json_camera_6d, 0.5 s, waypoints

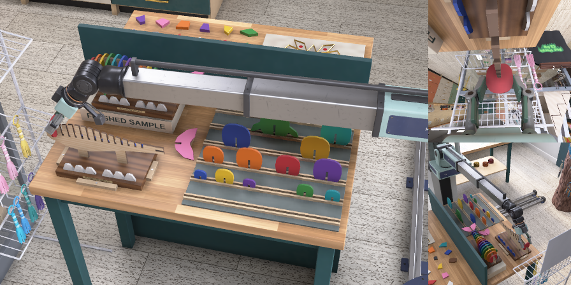R -449 -58 1852, -55 48 68, -25 68 -69, 52. Base. Camera 1384, -4 -71 -70
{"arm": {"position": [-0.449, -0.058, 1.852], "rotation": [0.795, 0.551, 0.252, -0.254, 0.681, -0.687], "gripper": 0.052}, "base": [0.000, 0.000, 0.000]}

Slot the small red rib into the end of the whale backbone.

{"arm": {"position": [-0.446, -0.050, 1.860], "rotation": [0.796, 0.544, 0.264, -0.247, 0.691, -0.679], "gripper": 0.043}, "base": [0.000, 0.001, 0.000]}
